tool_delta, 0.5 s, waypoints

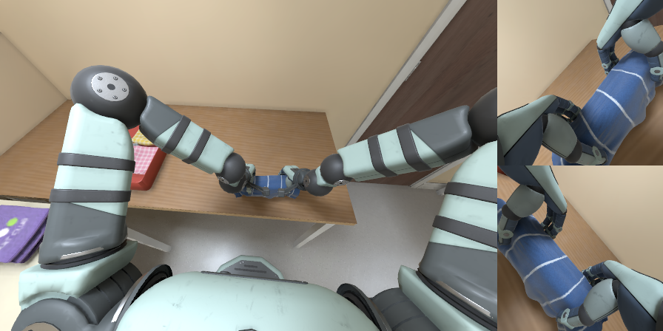R 130 543 296, -12 99 -2, -13 0 99, 58, tips 12 4 105, 17 80 107, 4 69 106, -10 69 102. L 10 542 303, 13 99 -2, -17 1 -99, 52, tips 13 2 104, 17 -63 105, 3 -61 105, -11 -58 102. Base. Head 5 55. Camera 638, 0 82 57, 100 0 0

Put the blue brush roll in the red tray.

R529512473499499511485t501510500i500500500m500493498r500499500 L476484466498500511485t499487501i500508498m500504499r500501500 B500500500
